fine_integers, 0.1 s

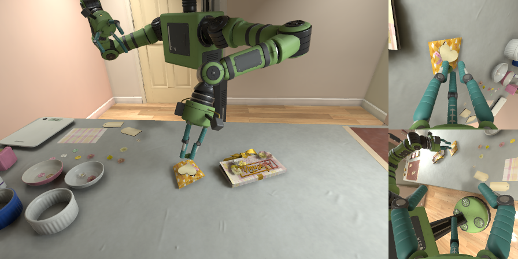R 407 -19 301, -1 78 -63, 96 -17 -22, 102. L 464 436 60, 48 5 -88, 85 24 48, 22. Camera 753 814 412, -56 -66 -50, -74 67 -4
40671,-1942,30132,-18689,-14033,-6654,10192,46367,43606,5958,16765,21662,4900,2221

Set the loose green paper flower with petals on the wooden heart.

40656,-1965,30139,-18685,-14035,-6651,10197,47635,45260,4288,16485,21866,4796,2178
